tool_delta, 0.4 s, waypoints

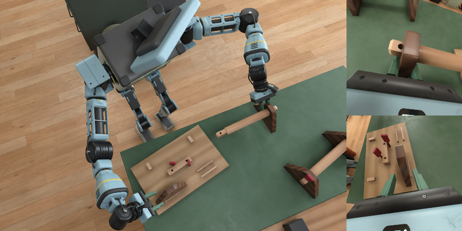R -114 1202 134, 59 70 39, 55 0 -83, 46. L 418 1219 553, 29 71 -64, -91 0 -41, 23. Base. Camera 1331, -3 91 40, 100 4 0

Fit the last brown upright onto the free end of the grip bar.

R500501577500500500500 L501500499500500500477 B500500500
